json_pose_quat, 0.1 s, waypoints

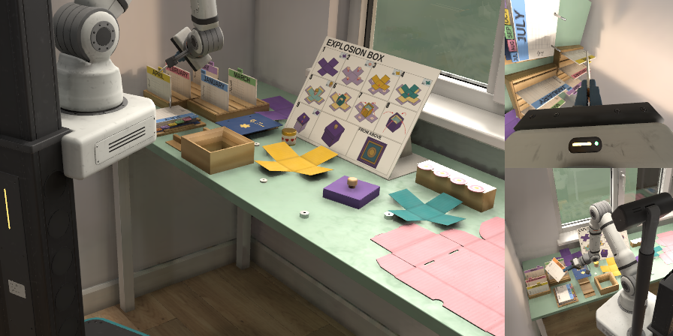R 553 88 181, 53 73 -43, -19 60 78, 3. Base. Camera -1118 -1030 713, 81 43 -40, 47 -88 3
{"arm": {"position": [0.553, 0.088, 0.181], "rotation": [0.293, 0.043, 0.844, 0.446], "gripper": 0.003}, "base": [0.000, 0.000, 0.000]}

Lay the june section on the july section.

{"arm": {"position": [0.522, 0.106, 0.148], "rotation": [0.301, 0.152, 0.803, 0.490], "gripper": 0.000}, "base": [0.000, 0.000, -0.001]}
